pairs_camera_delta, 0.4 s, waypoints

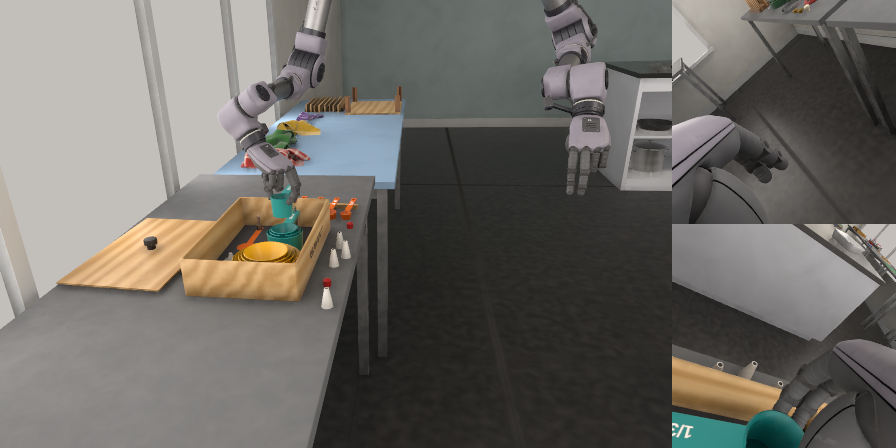R -134 -68 1283, 4 92 39, 85 18 -50, 48, tips 15 14 124, 23 77 125, 5 76 125, -12 42 57, -28 39 52. L 512 -93 1119, 3 92 39, 31 -38 87, 96, tips 15 10 123, 26 -104 125, 5 -104 125, -11 -40 66, -27 -38 59. Base. Camera 573, -4 -92 -38

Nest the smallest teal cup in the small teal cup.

R: position x=+2 y=+21 z=+4 rotation rx=+0.0 ry=+0.7 rz=+0.8 grip=-15 thumb thumb_x=+0 thumb_y=+9 thumb_z=+0 index index_x=+0 index_y=-4 index_z=+0 middle middle_x=+0 middle_y=-4 middle_z=-1 ring ring_x=+0 ring_y=-1 ring_z=+1 little little_x=+0 little_y=-1 little_z=+1 | L: position x=+0 y=+0 z=+1 rotation rx=+0.1 ry=+0.0 rz=+0.1 thumb thumb_x=+0 thumb_y=+0 thumb_z=+0 index index_x=+0 index_y=+0 index_z=+0 middle middle_x=+0 middle_y=+1 middle_z=+0 ring ring_x=+0 ring_y=+0 ring_z=+0 little little_x=+0 little_y=+0 little_z=+0 | base forward=+0 left=+0 turn_left=+0.0
